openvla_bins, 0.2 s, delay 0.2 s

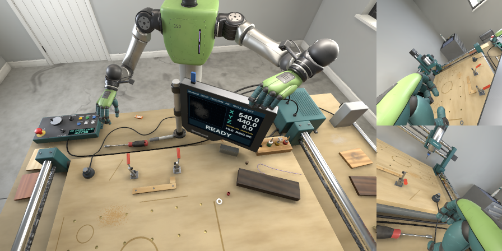R -369 -35 939, 1 82 57, -32 54 -78, 50, tips 15 15 124, 21 79 126, 4 80 125, -12 80 122, -28 82 109. L 215 -55 603, -29 71 64, 83 -14 53, 12, tips 17 -27 106, 17 -67 108, 6 -43 74, -10 -40 66, -21 -39 59. Camera 884, -1 -61 -79

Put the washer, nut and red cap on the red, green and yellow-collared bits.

144 146 133 144 109 119 132 128 128 128 128 128 128 128 128 128 128 128 128 128 128 128 94 119 131 125 128 142 33 128 128 128 128 128 128 128 128 128 128 128 128 128 128 128
